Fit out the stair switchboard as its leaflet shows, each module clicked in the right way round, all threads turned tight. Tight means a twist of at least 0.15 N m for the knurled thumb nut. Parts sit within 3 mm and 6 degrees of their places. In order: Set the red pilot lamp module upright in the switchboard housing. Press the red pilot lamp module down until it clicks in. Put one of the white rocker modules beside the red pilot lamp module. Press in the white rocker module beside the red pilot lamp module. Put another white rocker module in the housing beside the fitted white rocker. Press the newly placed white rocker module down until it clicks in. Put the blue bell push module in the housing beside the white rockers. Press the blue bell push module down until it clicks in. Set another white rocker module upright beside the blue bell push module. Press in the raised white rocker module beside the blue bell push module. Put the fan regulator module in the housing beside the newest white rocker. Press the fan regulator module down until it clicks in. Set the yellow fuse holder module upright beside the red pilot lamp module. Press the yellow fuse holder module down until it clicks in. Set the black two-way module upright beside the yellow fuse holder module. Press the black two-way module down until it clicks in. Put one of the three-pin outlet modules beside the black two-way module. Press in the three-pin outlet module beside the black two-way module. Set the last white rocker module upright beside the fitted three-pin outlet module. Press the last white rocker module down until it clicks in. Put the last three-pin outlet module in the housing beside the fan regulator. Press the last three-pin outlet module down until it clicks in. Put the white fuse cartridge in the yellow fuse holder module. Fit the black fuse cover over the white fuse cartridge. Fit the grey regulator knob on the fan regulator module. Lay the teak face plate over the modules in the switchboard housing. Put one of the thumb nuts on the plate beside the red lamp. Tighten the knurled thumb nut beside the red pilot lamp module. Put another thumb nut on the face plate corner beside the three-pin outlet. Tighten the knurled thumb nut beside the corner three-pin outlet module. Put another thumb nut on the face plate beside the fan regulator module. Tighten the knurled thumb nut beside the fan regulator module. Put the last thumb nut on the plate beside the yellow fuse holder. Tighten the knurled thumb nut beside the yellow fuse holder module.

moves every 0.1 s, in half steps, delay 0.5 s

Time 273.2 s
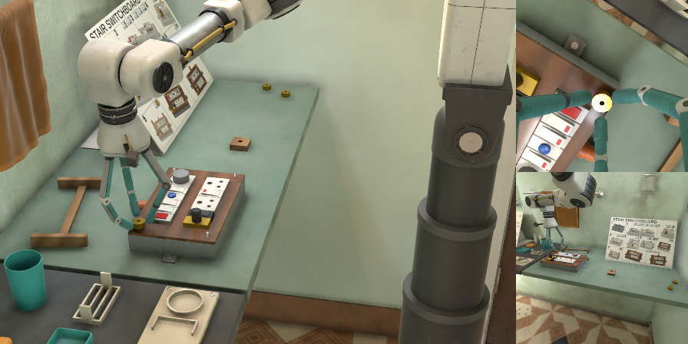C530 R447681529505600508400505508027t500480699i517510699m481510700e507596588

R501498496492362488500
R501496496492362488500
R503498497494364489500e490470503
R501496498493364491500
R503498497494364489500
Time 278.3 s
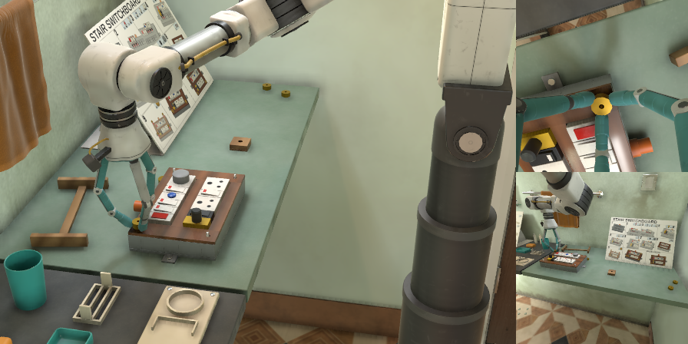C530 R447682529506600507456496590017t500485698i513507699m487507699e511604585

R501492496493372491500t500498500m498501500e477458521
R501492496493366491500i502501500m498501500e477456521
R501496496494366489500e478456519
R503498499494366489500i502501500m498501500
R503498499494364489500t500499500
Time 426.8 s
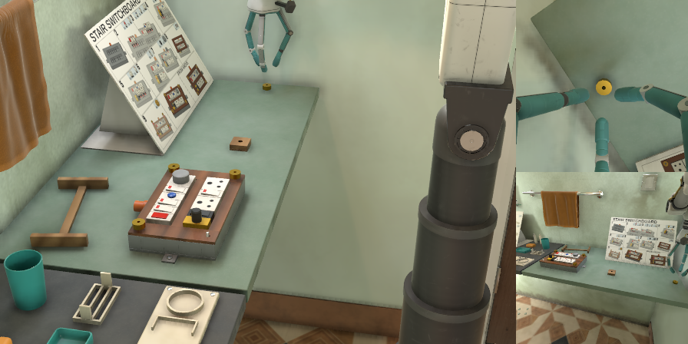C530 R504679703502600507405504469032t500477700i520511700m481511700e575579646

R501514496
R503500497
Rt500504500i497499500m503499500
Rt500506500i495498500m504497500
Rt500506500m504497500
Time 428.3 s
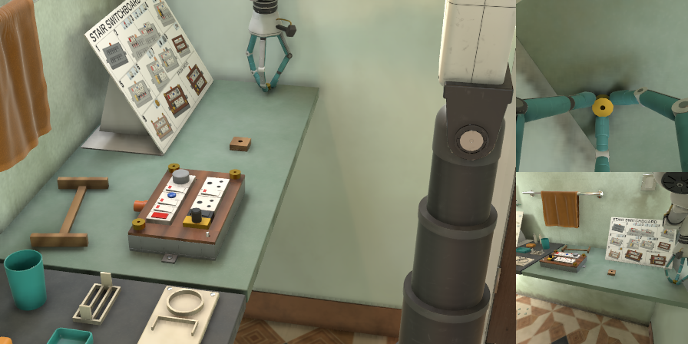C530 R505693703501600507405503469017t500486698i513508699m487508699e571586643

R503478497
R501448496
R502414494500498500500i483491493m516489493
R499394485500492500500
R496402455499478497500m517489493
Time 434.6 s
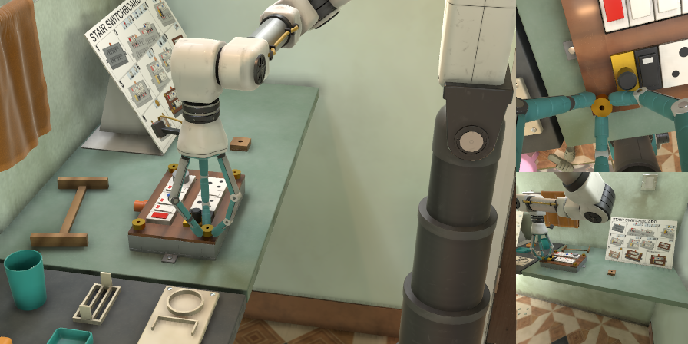C530 R477682523501600493584503554017t500486699i513507698m486508699e526607605

R501498498502642490500t500514495i479490491m519486491e543556454
R501498498502642490500
R501498498502642490500
R501498498502642490500e539542449
R501498496502642490500e527528463
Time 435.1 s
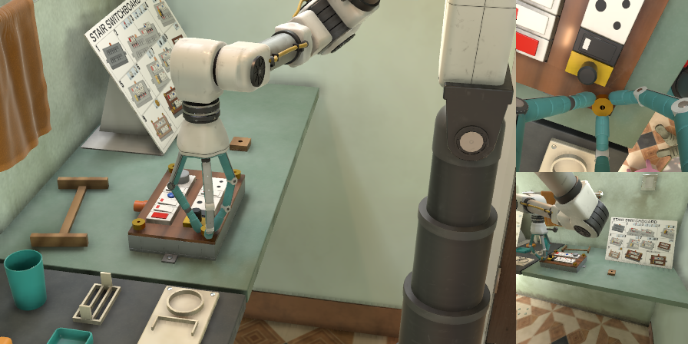C530 R477682523501600493590496457017t500486699i513507699m487508699e534618599

R501498496502642490500e514514480
R501498498502642490500e505506491
R501496498502642490500e503502499
R499496497501634492500t500510497i483493494m514490494e499498504
R501496496500596494500t500503499i494498498m505496498e495496507
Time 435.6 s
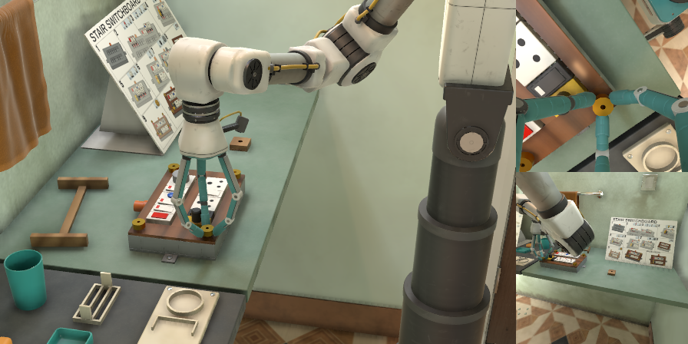C530 R477682523501600492517492402017t500486698i514507699m487508699e543629588

R501492496501542498500t500499500i501500500m499500500
R502490494499470502500i501501500m499501500
R502488494500410506500t500499500i501501500m498501500
R501488496499374508500t500499500i502501500
R501490498498360510500t500498500i503501500m499501500
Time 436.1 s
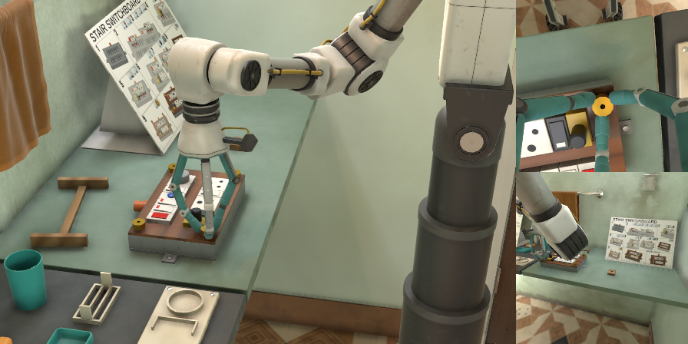C530 R477682523501600493416497445017t500485699i514507699m488507698e544631585

R501494498498356510500t500499499i502501500
R503496499498356510500
R503498499499356508500t500499500m499501500
R503498499501356509500i501501500m498501500
R503498499501356509500t500498501
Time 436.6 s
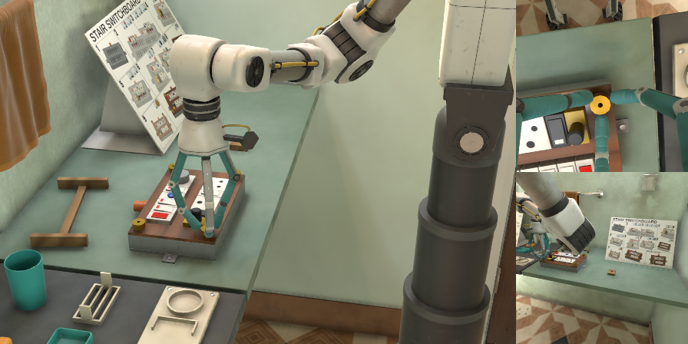C530 R477681522501600493423496436022t500482699i515508699m485509699e539626591

R503498499498356510500m498501501
R501498498498356510500i500501500
R501498498499356508500
R502500494508356507500
R503502493517356506500
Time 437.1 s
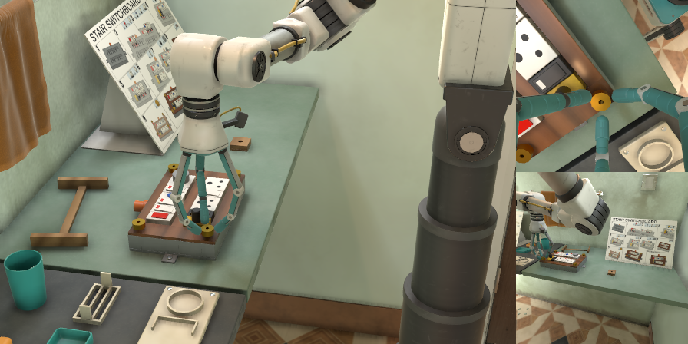C530 R477680522501600493530493405027t500480699i518509699m483510699e530614601

R504504491524356505500
R503504493527364502500t500502500i498499500m503498500
R502506494520404499500t500505500i496498500m505497500
R501506498511450498500m505497500
Rt500505500i496498500m504498500
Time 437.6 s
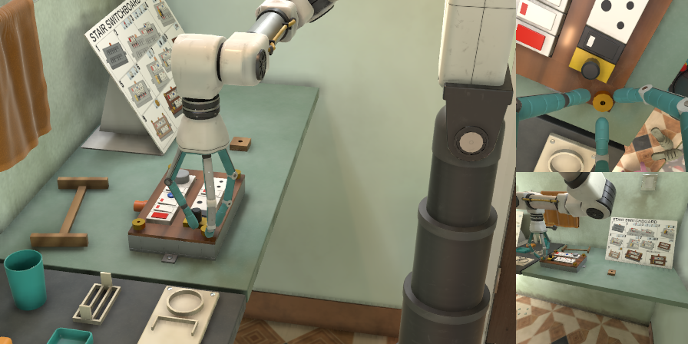C530 R477680522501600494598498482030t500479699i518511699m481511700e522603605

Rt500501500i498499500m503498499
Rt500506498i493495497m509495496
Rt500510496i488492495m515492494
Rt500511496i487492495m515492494
Ri487493495
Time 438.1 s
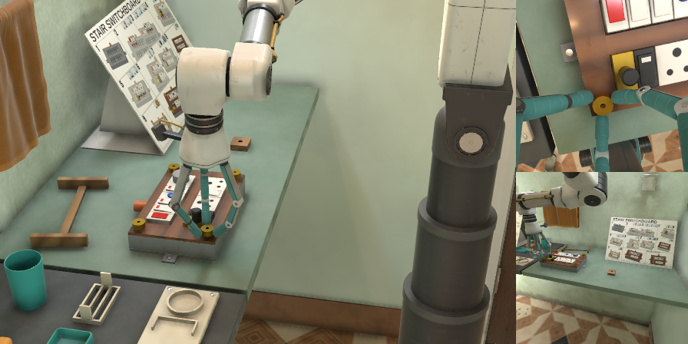C530 R477682522498600509579496561022t500483699i515509699m485509700e512594599

R501498498499526504500t500509497
R501498498499572508500
R501498498498612512500i487494495
R501498498497634514500
R501498498497642514500
R501498498497644514500t500510497i484493494m514488494
R501498498497644514500t500512496i481493493m516487493e544564480
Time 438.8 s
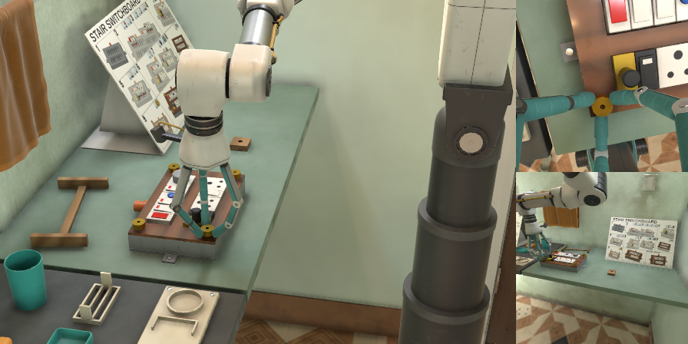C530 R477682522498600510580496560018t500485699i514507699m486507699e512594599

R501498498497644514500t500514495i479492492m518486492
R501498498497644514500t500511496i482494494m515488494
R501498498499644515500t500510497i485495495m512489495
R501498498499644515500
R501498496499644515500t500509497m511490495e534540472
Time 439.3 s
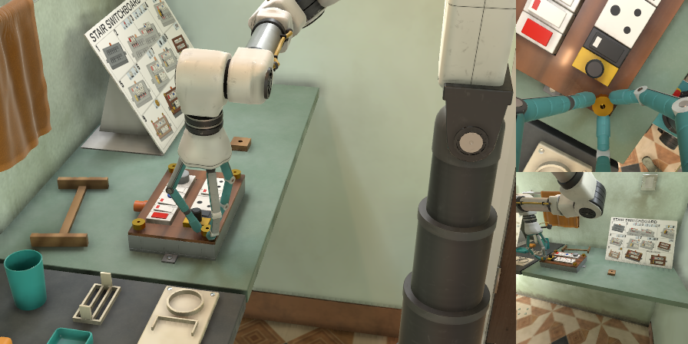C530 R477682522498600509595505470018t500485698i514507699m487509699e519605598

R501498498499644515500t500510497m512489495e520520486
R501498498499644515500i486495495m512490495e505504498
R501498498499644515500t500511496i484494494m514489494e502500501
R501498498496644516500t500513495i482493493m516488493e501500503
R501496498498618512500t500507498i491496497m508494497e498496506
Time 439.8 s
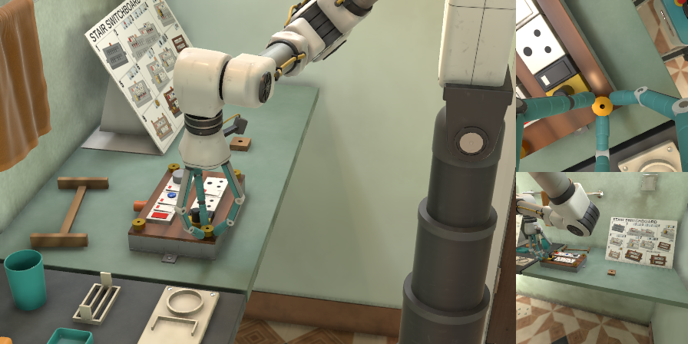C530 R477682522498600509519509402017t500485699i514508699m487508699e529619591

R501494496499572508500t500500501i500500501m500501500
R501490496500504500500t500499500i501501500m499501500
R502488494502436494500t500499500i501501500
R501488496502390490500t500498499i502501499m499501499
R501490496503366486500t500498500i503501500m498501500
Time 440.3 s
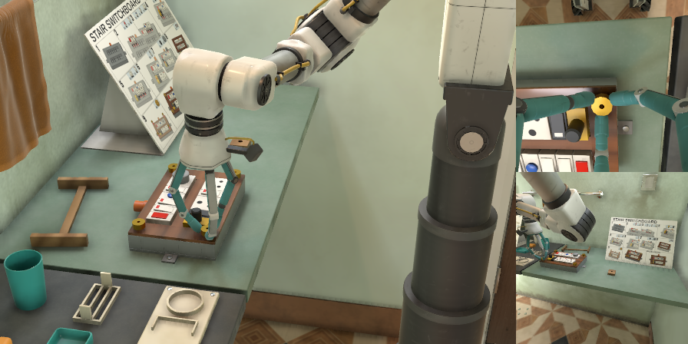C530 R477682522498600510422505437017t500485699i513508698m487507699e531622589

R503492499503358486500i501501500
R503494497503356486500t500498500i501501500m498502500e454432532
R503496499503356486500i502501501m498501500
R503498499504358484500m499501500
R503498499504358484500
